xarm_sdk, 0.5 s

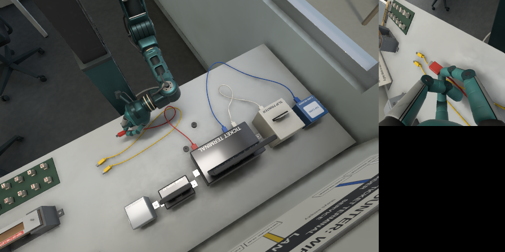R -155 -293 66, -67 6 -74, 74 6 -67, 15, tips 0 29 106, 4 3 147, -12 7 156. Base. Camera -51 -677 798, 15 34 -93, 87 -49 -5
arm.set_servo_cartesian([-154.8, -292.6, 66.1, -137.9, -4.8, 90.0])
arm.set_gripper_position(87)
arm.move_thumb(0.0, 29.2, 106.5)
arm.move_index(4.3, 2.5, 147.1)
arm.move_middle(-11.5, 6.7, 156.2)
base.move(0.0, 0.0, 0.0)

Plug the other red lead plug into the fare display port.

arm.set_servo_cartesian([-140.6, -333.6, 90.6, -133.6, -13.1, 107.1])
arm.set_gripper_position(2)
arm.move_index(-6.2, -3.9, 139.1)
arm.move_middle(1.1, -1.1, 149.6)
base.move(-0.1, 0.0, 0.0)
